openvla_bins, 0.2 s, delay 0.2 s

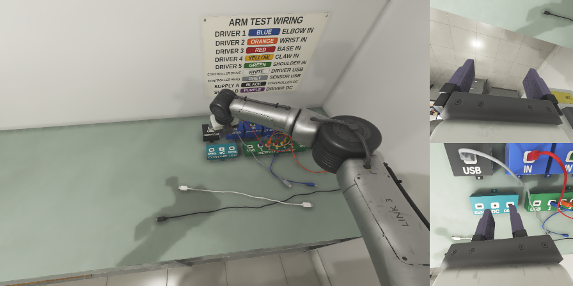R 41 -47 692, 6 45 89, 96 -28 7, 31. L -386 148 205, 0 62 79, 98 -14 11, 94. Base. Head -10 52. Camera 1471, 0 -62 -79

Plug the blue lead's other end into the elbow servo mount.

155 143 119 87 134 97 83 128 128 128 128 128 128 255 128 128 128 128 128
